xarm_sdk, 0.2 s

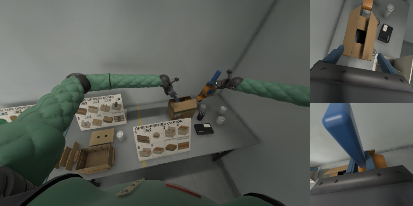R 900 -406 1143, 75 38 -54, 33 -93 -18, 22. L 780 -114 1074, 16 -52 -84, -94 -33 2, 100. Base. Camera 147 1 1674, 67 6 -74, 9 -100 0
right.set_servo_cartesian([899.7, -405.6, 1142.8, -161.3, -55.5, 4.2])
right.set_gripper_position(169)
left.set_servo_cartesian([780.3, -113.8, 1073.6, 178.5, -33.0, -69.8])
left.set_gripper_position(776)
base.move(0.0, 0.0, 0.0)

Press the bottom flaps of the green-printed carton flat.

right.set_servo_cartesian([897.0, -403.3, 1099.3, -161.3, -55.3, 4.1])
right.set_gripper_position(0)
left.set_servo_cartesian([783.0, -116.8, 1027.9, 179.9, -32.9, -70.4])
